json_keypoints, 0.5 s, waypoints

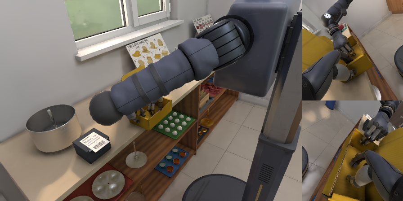R 468 10 798, -1 1 -100, 9 100 0, 31, tips 15 26 124, 23 72 126, 6 71 125, -10 41 66, -22 39 60. L 468 156 827, -1 -26 -97, 0 97 -26, 12, tips 15 -44 123, 23 -71 125, 6 -71 124, -10 -42 56, -22 -42 51. Base. Camera -120 715 1433, 56 -64 -52, -78 -62 -8
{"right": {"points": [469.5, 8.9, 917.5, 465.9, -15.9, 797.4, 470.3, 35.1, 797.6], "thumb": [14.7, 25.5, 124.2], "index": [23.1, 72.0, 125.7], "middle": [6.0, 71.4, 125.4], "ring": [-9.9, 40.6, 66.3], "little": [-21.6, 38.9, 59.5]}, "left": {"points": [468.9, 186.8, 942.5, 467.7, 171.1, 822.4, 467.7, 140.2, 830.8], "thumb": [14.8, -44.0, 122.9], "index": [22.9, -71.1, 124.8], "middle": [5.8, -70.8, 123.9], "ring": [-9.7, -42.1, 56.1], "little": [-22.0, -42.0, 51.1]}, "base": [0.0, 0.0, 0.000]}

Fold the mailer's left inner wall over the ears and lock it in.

{"right": {"points": [469.0, 5.7, 906.4, 463.8, -30.0, 786.8, 469.9, 39.7, 786.1], "thumb": [15.7, 11.3, 125.0], "index": [24.0, 76.3, 125.5], "middle": [6.9, 77.5, 126.4], "ring": [-9.9, 40.6, 66.4], "little": [-21.4, 38.9, 59.5]}, "left": {"points": [469.8, 149.1, 945.0, 468.3, 162.8, 825.4, 468.3, 142.8, 824.8], "thumb": [17.6, -72.1, 108.4], "index": [21.9, -60.0, 122.1], "middle": [5.8, -61.8, 122.1], "ring": [-10.7, -43.1, 56.1], "little": [-21.5, -41.2, 50.8]}}
